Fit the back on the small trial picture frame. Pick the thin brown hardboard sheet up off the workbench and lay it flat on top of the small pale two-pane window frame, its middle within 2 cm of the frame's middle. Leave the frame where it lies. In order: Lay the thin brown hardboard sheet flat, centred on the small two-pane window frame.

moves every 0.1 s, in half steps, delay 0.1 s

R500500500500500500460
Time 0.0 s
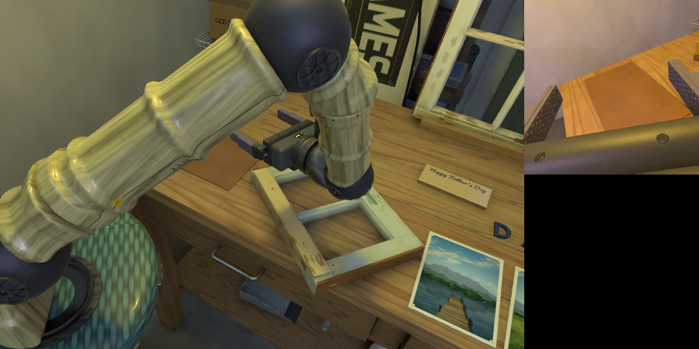C542 R504609408436511576576499565110e511536335

R491506508497498492460
R478518522493496478460
R469526533489496469460
R468526536488496465460
R469526533487494466460
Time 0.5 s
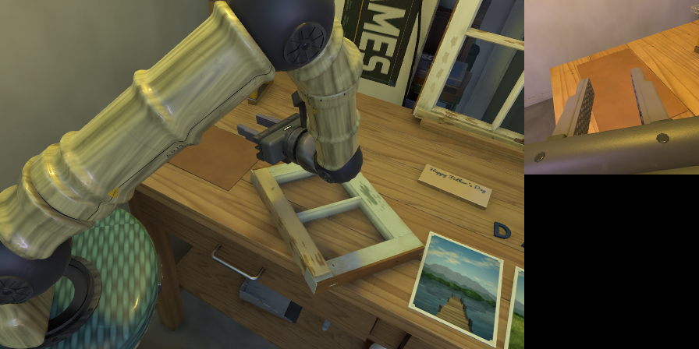C542 R499613414437526573574491567029e508533339

R471526532487494466500
R472526533488496467500
R472526533488496467500
R472526533488494465500
R472526533488494465500
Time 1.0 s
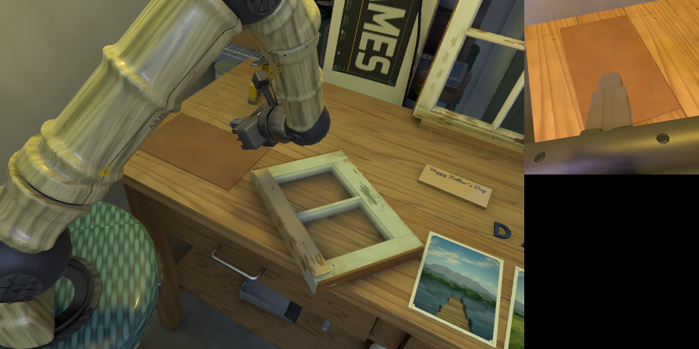C542 R491621423446553566565476572000e497526348

R472526533488496467500
R472526533488496467500
R473524532488496467500
R473524532487494466500
R473524532488494465500
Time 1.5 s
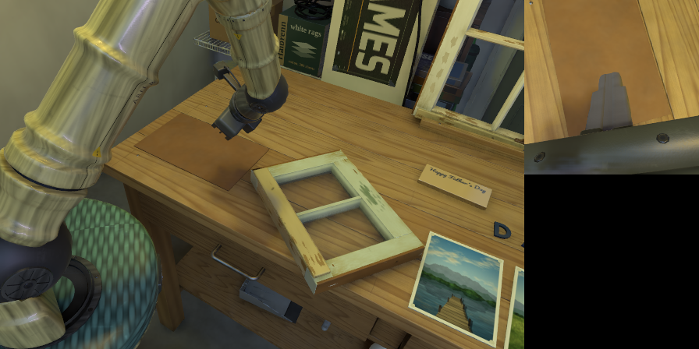C542 R485627431461572557554467578000e486521357

R475524531489496466500
R478524529488496467500
R480524528488496467500
R475532534489496466500
R469546540488494465500
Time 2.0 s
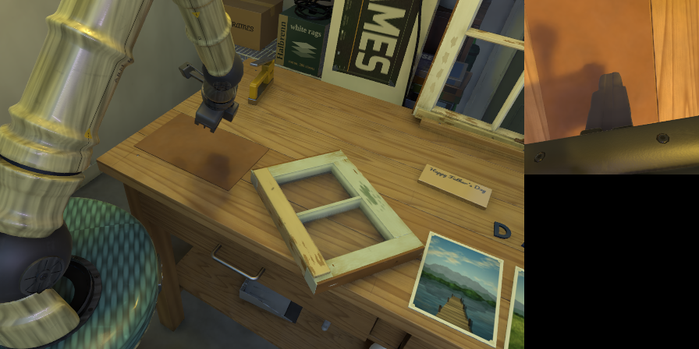C542 R477635440486588546537461585000e472520368

R465558545487494466500
R465564545488496467500
R475548531492498474500
R489520512497498488500
hold
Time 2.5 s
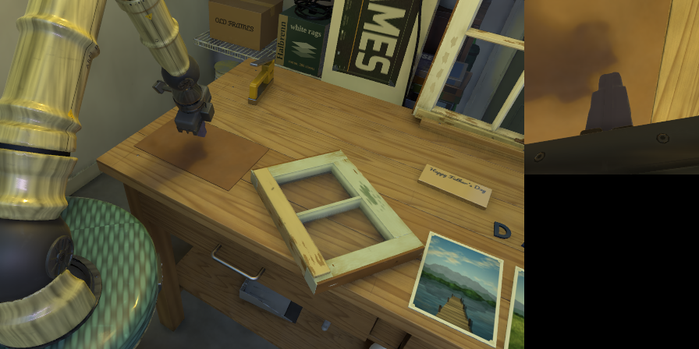C542 R469649450508592537523462589000e448529387

R502500496
hold
R494516499
R496540501
R498550501500500500500
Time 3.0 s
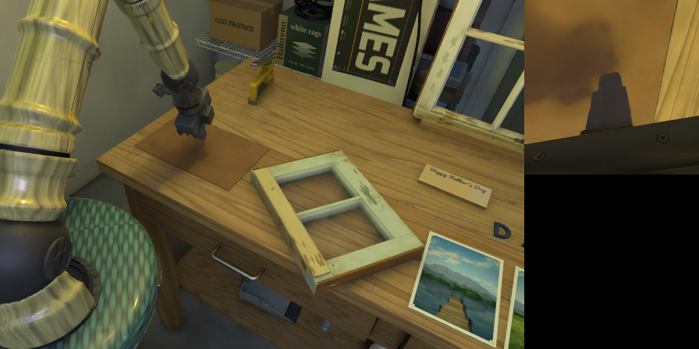C542 R470651450509592537523462590000e449530388

R498538501
R489518491
R479508476
R466508460
R456508448
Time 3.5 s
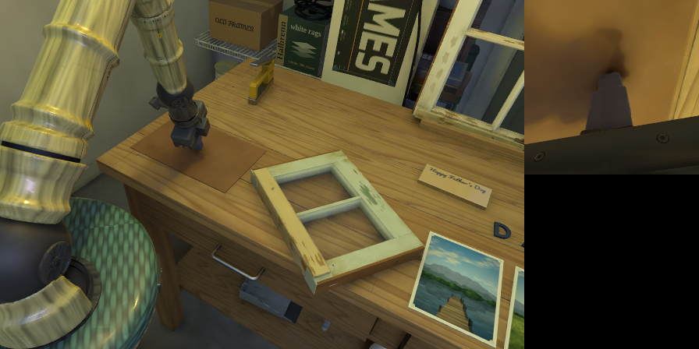C542 R466658447510592538523461589000e456534390

R446508440
R442508438
R442508438
R443508440
R449508445
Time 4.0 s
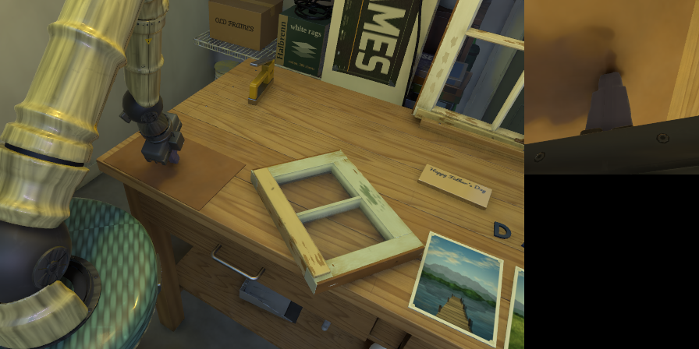C542 R453657432510592538523461589000e461531385

R457508454
R469508468
R484508484
hold
hold
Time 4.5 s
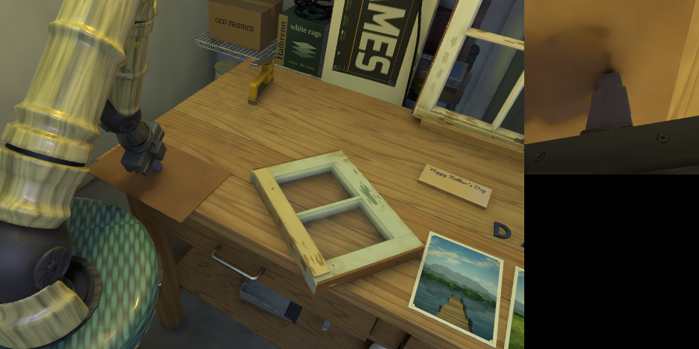C542 R446658425510592538523461589000e461530385

R487470492501506494500
R478436488507512488540
R469436487509518482540
R464464483510522479540
R454484482513522477527
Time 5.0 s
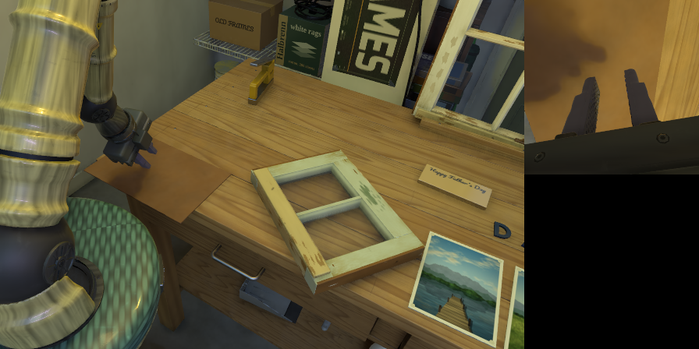C542 R442648423520589540527455585028e450522380

R458492480513522477500
R461494478513524477500
R462496480514524478500
R459496479513524477500
R457494478513524477500
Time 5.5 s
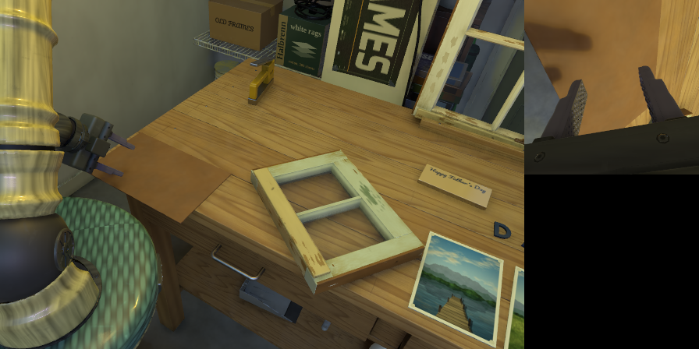C542 R429645417549576543533438571055e428526385

R456496477513522477500
R457502478513522477500
R466516482513520479500
R478532488511518481500
R495550496511516483500
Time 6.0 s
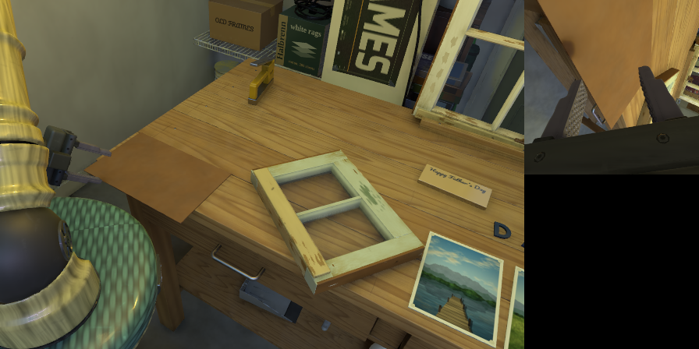C542 R420647411572558538532423556055e407538390

R504560502509514484500e474592544
R503542501e496564534
R503516501
R504500499
R504500499
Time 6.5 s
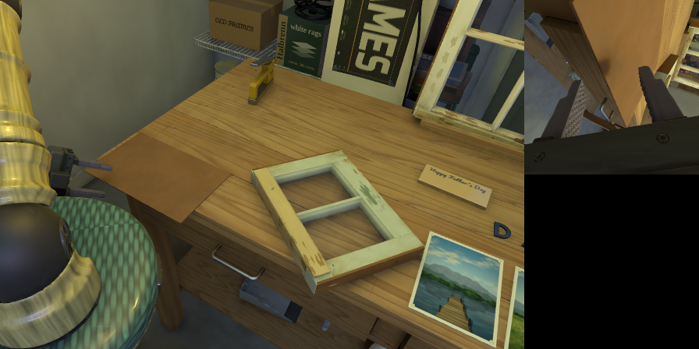C542 R419657411580550535529418549055e400555398

R507502503
R524512511
R542522520
R547518524
R541504521
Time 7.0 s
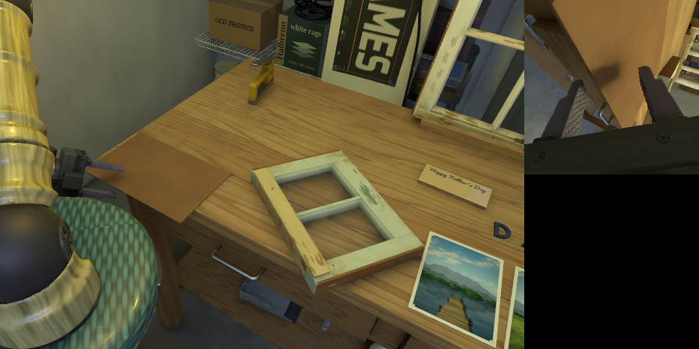C542 R426660414580550534530418549055e403556400

R524480511
R512458507
R506440506
R506430508
R506426513
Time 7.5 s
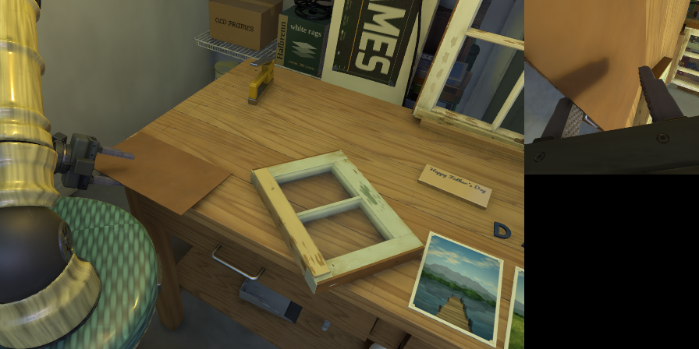C542 R431651417579550535530418549055e409549399

R510428515500502500460
R510444515502502499460
R506464508502500499460
R502482503500500500477
hold
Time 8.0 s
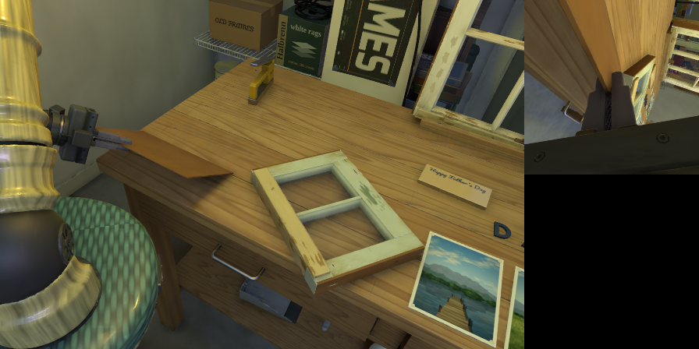C542 R433637420580549535530418549003e415535391

hold
hold
R498456501
R503416501
R519410492500504500500
R538432489501508497500
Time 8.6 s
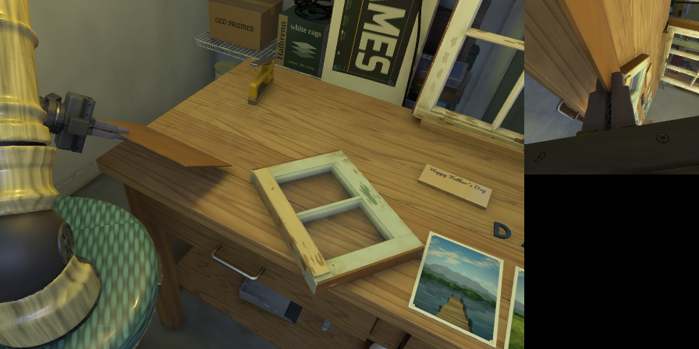C542 R433630421579550534530418549003e418527385

R566462487501514497500
R591486478502520499500
R603498474502522499500
R603500474499522498500
R600500474499520498500
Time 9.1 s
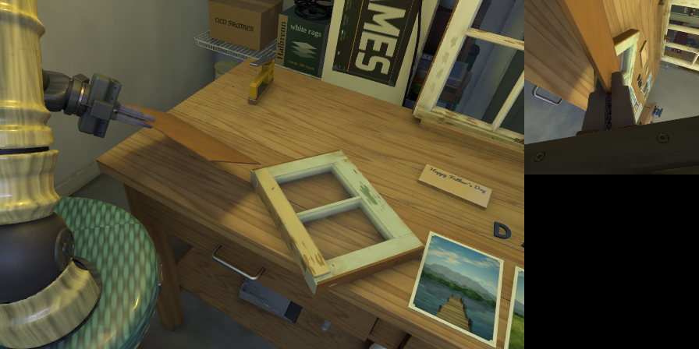C542 R453618416583550523537418544003e429519377

R600498474500518500500
R602498473502518499500
R600498474501520497500
R599498475499518498500
R601498475500518500500
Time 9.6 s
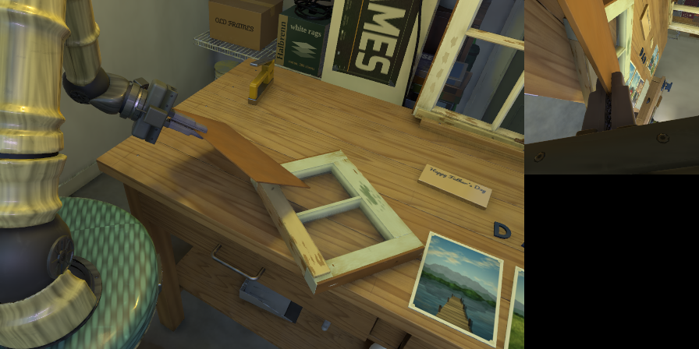C542 R480618409586550507544418537003e442517375

R600498474502518499500
R599498475499518498500
R597498476499518498500
R597498476502518499500
R594502476502516499500
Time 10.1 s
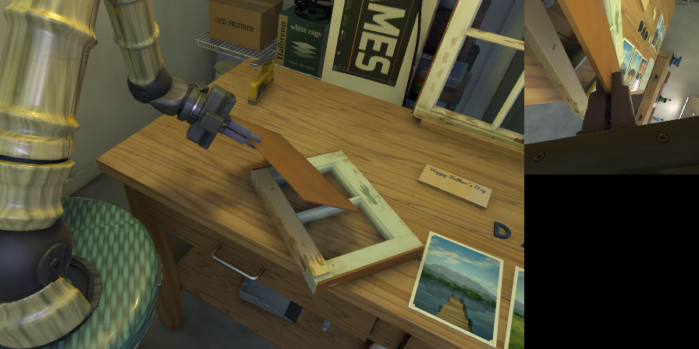C542 R508618402586550492550418529003e455518373

R587508478499514498500
R573518483499512498500
R554524488499510498500
R529518493
hold
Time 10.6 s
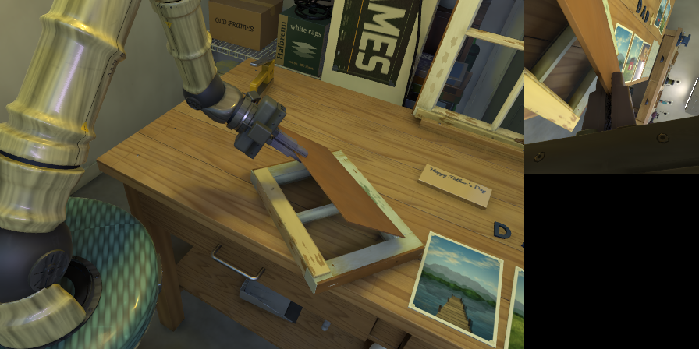C542 R530622397585550481553418522003e467523375

hold
hold
hold
hold
R500514500
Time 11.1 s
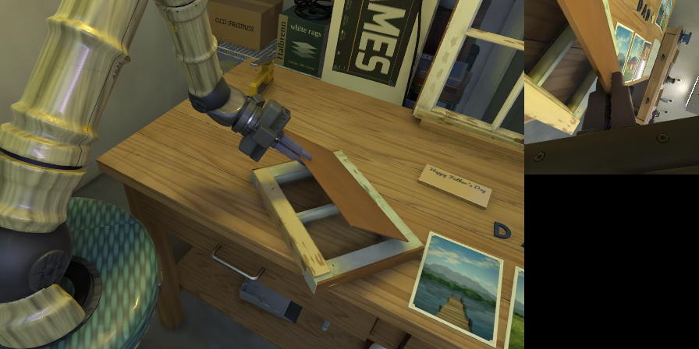C542 R531623397585550481553418522003e468524375

R500530500
R501526502
R499516498500500500537
R491528494496500508500
R483546492492500517500
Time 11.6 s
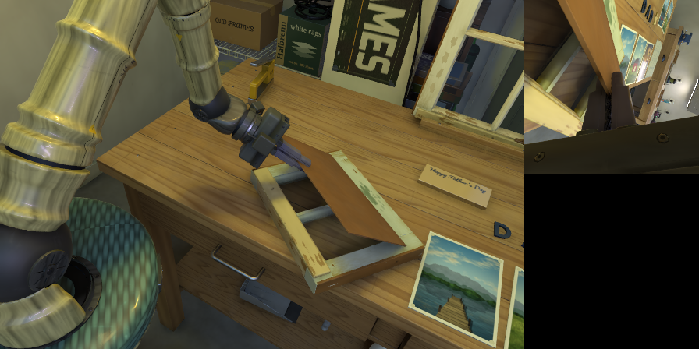C542 R531628397585549481552418521004e469527378

R483552492492500517500
R483548492494500516500
R488538496495500511500
R493524497
hold
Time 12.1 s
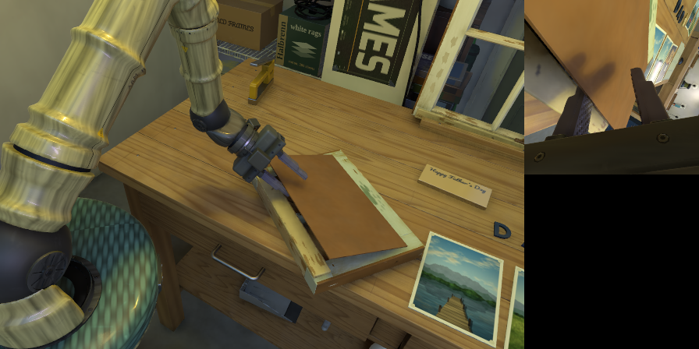C542 R527640395578559478563427526040e473532381

hold
hold
R500500500
R497500499
R483500492
R469498487
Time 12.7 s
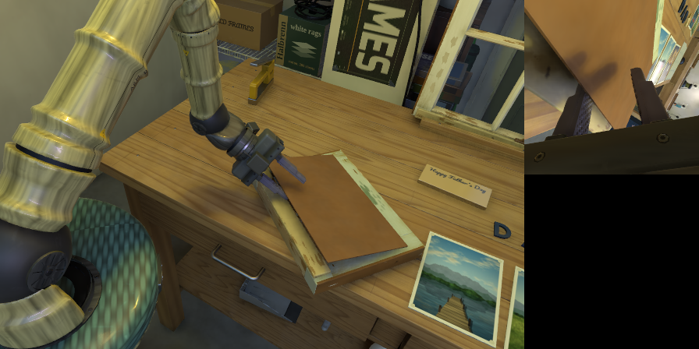C542 R526642395578559478563427526040e473533382

R461496485
R459492482500500500540
R451468477499500503500
R442438471497500507500
R441420465494500513500
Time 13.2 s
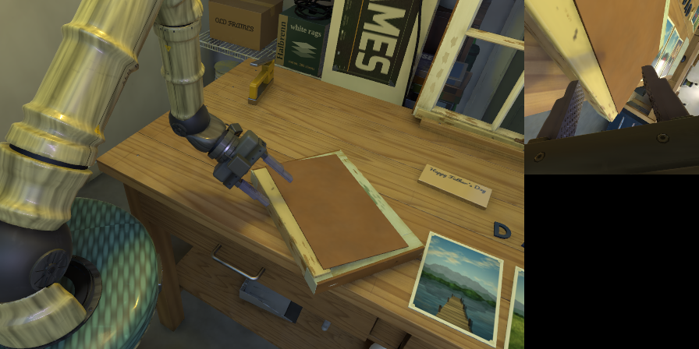C542 R516639391577559478563427527072e468528380

R444418460492502520500
R446418459491502523500
R448422462491500523500
R467450476493500514500
R489482491
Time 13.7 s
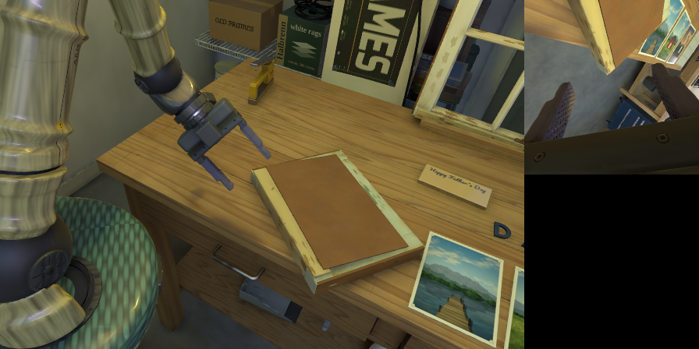C542 R500617381567570474574440531080e456508356

hold
hold
hold
hold
R501500502
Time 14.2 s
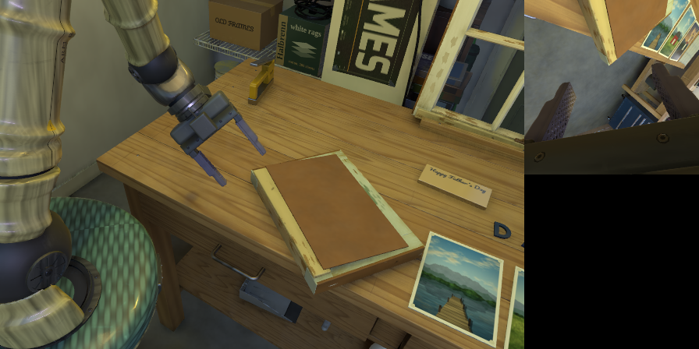C542 R499615379565571473575443532080e455507354

hold
hold
hold
hold
hold
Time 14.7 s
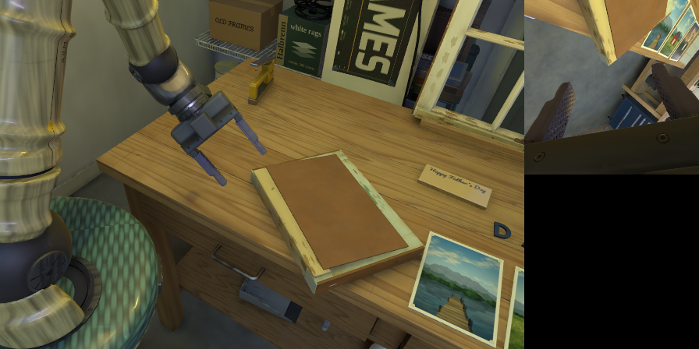C542 R499615380565571473575443532080e455507354

hold
hold
hold
hold
hold
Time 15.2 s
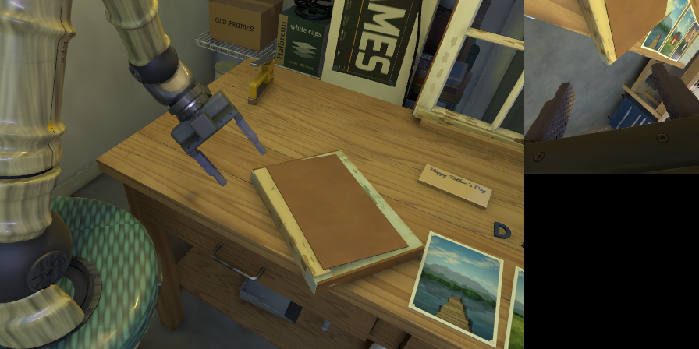C542 R499615380565571473575443532080e455507354

done
